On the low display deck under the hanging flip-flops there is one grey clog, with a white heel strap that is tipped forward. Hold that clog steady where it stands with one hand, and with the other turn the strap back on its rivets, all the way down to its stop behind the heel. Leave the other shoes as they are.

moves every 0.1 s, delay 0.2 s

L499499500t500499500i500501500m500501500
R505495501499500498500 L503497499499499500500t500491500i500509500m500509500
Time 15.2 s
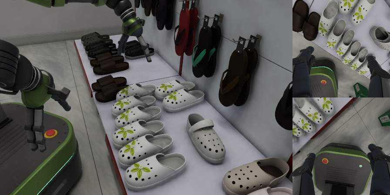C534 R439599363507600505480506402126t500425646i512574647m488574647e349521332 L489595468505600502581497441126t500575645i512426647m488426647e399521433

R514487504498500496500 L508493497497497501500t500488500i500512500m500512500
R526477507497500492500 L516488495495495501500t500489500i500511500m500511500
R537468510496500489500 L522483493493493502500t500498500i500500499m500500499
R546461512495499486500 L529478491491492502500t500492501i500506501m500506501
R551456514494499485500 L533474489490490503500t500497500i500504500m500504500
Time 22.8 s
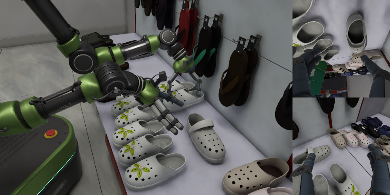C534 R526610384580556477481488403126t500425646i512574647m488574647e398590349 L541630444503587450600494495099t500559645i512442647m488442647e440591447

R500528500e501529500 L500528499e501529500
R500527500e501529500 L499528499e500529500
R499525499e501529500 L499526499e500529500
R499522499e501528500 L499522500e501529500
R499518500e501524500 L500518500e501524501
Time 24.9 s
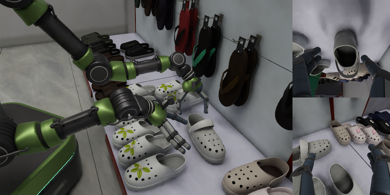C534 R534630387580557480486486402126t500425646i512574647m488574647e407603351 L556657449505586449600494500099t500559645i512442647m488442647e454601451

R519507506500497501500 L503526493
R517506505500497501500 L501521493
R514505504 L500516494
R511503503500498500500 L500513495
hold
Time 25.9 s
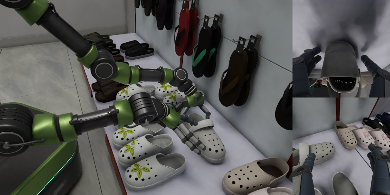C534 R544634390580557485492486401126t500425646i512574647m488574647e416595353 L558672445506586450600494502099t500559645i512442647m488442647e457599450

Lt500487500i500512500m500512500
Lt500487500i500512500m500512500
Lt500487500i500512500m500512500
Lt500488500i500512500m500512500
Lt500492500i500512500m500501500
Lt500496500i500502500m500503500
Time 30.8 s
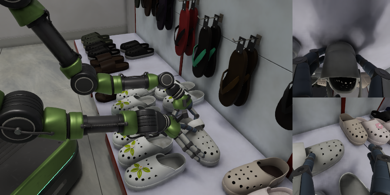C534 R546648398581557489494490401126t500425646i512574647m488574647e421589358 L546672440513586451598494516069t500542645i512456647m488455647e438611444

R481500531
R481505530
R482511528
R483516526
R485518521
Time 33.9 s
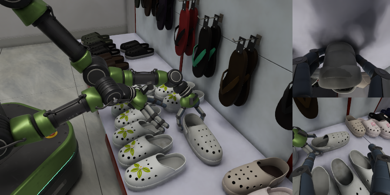C534 R512627411581557489493490401126t500425645i512574647m488574647e394608356 L556672444507586450600494504068t500541645i512456647m488455647e453602449

R478480491
R488489495 L501499501500500500500
hold
hold
hold
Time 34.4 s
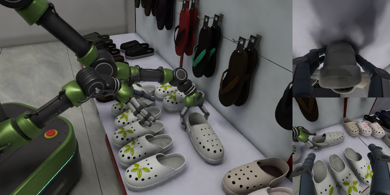C534 R505621408581557489493490401126t500425645i512574647m488574647e388611353 L558672445506586450600494502068t500541645i512457647m488455647e457599450

hold
hold
R500499500
hold
R501499501
hold
R500499500
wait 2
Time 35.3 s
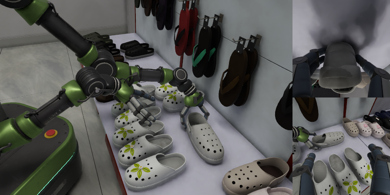C534 R505620408581557488493490401126t500425645i512574647m488574647e389611353 L558672445506586450600494502070t500542645i512456647m488455647e457599450

Lt500490499i500509499m500509499
Lt500501500i500500501m500500501
Lt500502500i500498500m500499500
Lt500502500i500497500m500497500
Lt500503500i500496500m500497500
Lt500510500i500493500m500492500
Lt500517500i500485500m500485500
Lt500519500i500482499m500484500
Lt500513500i500480498m500490499
Li500485498
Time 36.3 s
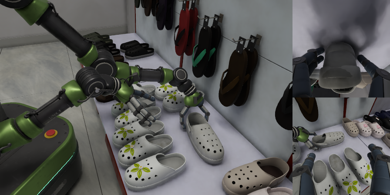C534 R505620408581557488493490401126t500425645i512574647m488574647e389611353 L558672445506586450600494502095t500556645i512445647m488443647e457599450

Li500498500m500499500
Li500505501
hold
hold
L499494501
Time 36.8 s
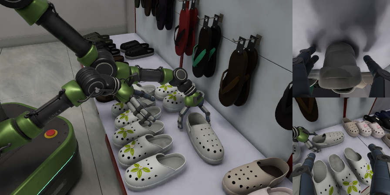C534 R505620408581557488493490401126t500425645i512574647m488574647e389611353 L558672445506586450600494502114t500565645i512433646m488436647e457599450

L499485504
L498473508
L496461511
L491453512
L483448511
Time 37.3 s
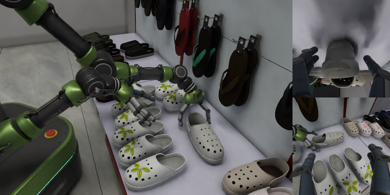C534 R505620408581557488493490401126t500425645i512574647m488574647e389611353 L557664448507586450600494502113t500565645i512435647m488436647e455600451

L474447508
L466449505501501499500
L461453502503503499500
L459457499505505498500
L462464498505506497500
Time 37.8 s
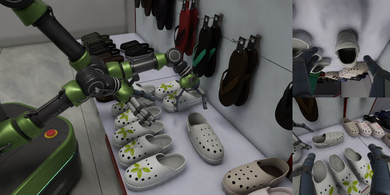C534 R505620408581557488493490401126t500425645i512574647m488574647e389611353 L548647450507587451600493502113t500565645i512435647m488436647e445607449

L467471498505505497500
L476479498504504498500
hold
hold
hold
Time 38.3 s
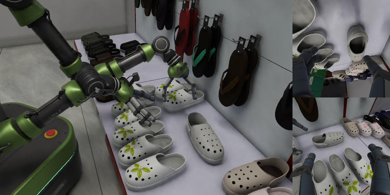C534 R505620408581557488493490401126t500425645i512574647m488574647e389611353 L536636450508590456599489495113t500565645i512435647m488436647e437611447

hold
hold
hold
L499499500
hold
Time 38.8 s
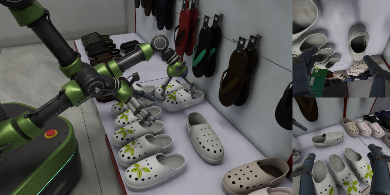C534 R505620408581557488493490401126t500425645i512574647m488574647e389611353 L536636450507590456599490495113t500565645i512435647m488436647e437611447

hold
hold
hold
hold
hold
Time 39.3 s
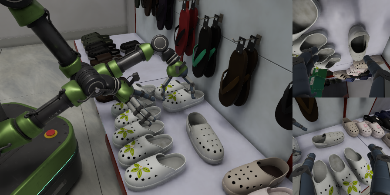C534 R505620408581557488493490401126t500425645i512574647m488574647e389611353 L536636450507590456599490495113t500565645i512435647m488436647e436611447

done
